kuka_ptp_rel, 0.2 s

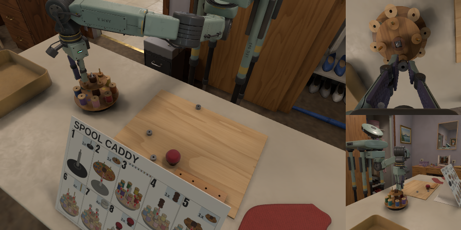R joints -10 111 90 76 70 95 -51, 736 -292 155, 0 0 -100, 27 96 0, 18. Torso joints 591. Base. Camera 1168 325 709, -60 -32 -73, -52 85 5

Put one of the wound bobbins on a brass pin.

PTP_REL {A1 0.02, A2 -0.27, A3 0.21, A4 0.22, A5 0.20, A6 -0.32, A7 -0.14}
GRIP(10.7)
